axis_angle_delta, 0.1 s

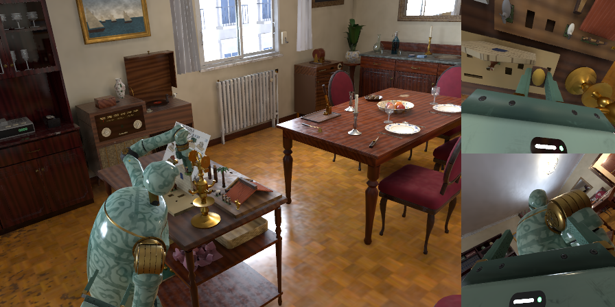R 47 -318 950, 48 71 51, 84 -20 -51, 110. L 376 500 957, 12 4 -99, 45 -90 2, 27. Base. Camera 294 -1429 1814, 15 91 -38, 98 -19 -7

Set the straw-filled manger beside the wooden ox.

right position: 0.0 0.0 0.0
left position: -4.6 1.2 -2.0; rotation: 0.61 -0.74 0.27 1.9; gripper: 1.7
base: 0.0 0.0 0.0
